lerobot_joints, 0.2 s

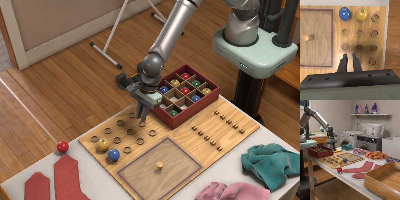R joints -3 44 9 82 -11 37 9, 708 94 107, 31 3 -95, 12 -99 0, 14. Torso joints 503. Base. Camera 1362 920 1275, -45 -53 -72, -76 65 -1
{"j1.pos": -2.7, "j2.pos": 44.4, "j3.pos": 8.5, "j4.pos": 81.8, "j5.pos": -10.9, "j6.pos": 36.6, "j7.pos": 9.0, "grip.pos": 12, "t1.pos": 503.1, "forward.pos": 0.0, "left.pos": 0.0, "turn_left.pos": 0.0}

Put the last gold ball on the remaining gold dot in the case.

{"j1.pos": -1.8, "j2.pos": 50.2, "j3.pos": 8.5, "j4.pos": 71.3, "j5.pos": -10.6, "j6.pos": 38.4, "j7.pos": 7.6, "grip.pos": 12, "t1.pos": 503.1, "forward.pos": 0.0, "left.pos": 0.0, "turn_left.pos": 0.0}
